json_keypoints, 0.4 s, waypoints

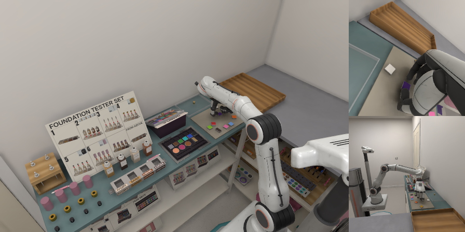R 632 -287 15, -1 0 -100, -15 -99 0, 14, tips 25 42 154, 25 92 156, 8 62 105, -14 57 94, -30 56 85. Base. Camera -45 585 930, 60 -46 -66, -61 -79 0
{"arm": {"points": [633.3, -286.3, 135.3, 634.9, -269.9, 15.3, 629.9, -303.5, 15.4], "thumb": [24.5, 41.8, 154.4], "index": [24.6, 92.3, 155.9], "middle": [8.4, 61.8, 104.9], "ring": [-14.3, 57.1, 93.6], "little": [-30.2, 55.8, 84.6]}, "base": [0.0, 0.0, 0.000]}

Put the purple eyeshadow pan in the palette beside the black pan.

{"arm": {"points": [633.5, -286.4, 132.5, 634.9, -271.3, 12.5, 630.3, -302.1, 12.6], "thumb": [24.5, 43.5, 154.1], "index": [24.6, 89.6, 155.5], "middle": [8.9, 61.6, 105.1], "ring": [-14.0, 57.0, 93.6], "little": [-29.9, 55.6, 84.4]}, "base": [-0.1, 0.0, 0.000]}
